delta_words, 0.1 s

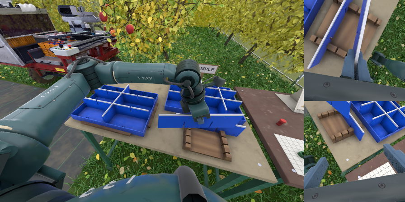R 485 237 101, -43 65 63, 59 -33 74, 110. L 183 316 258, 43 90 1, 1 0 -100, 4. Base. Camera 482, 0 65 76, 100 0 0

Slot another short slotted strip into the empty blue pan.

R right 0 L left 36 up 5 away 27 ccw 9 tipleft 1 close 4 B500500500
